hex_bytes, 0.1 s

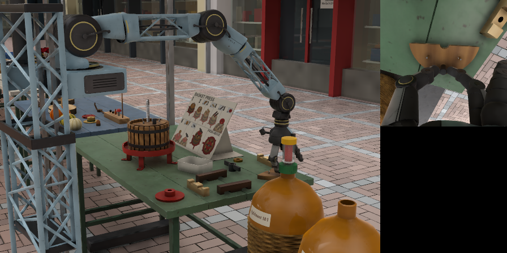R 376 659 2071, 0 100 0, 66 0 75, 16, tips 0 -22 175, 30 122 160, 0 18 177, -30 122 160. Camera 707, 0 23 97, 100 1 0

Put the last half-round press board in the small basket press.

800800800800800800FFF8008507D88007D38268007937BB8007D3826
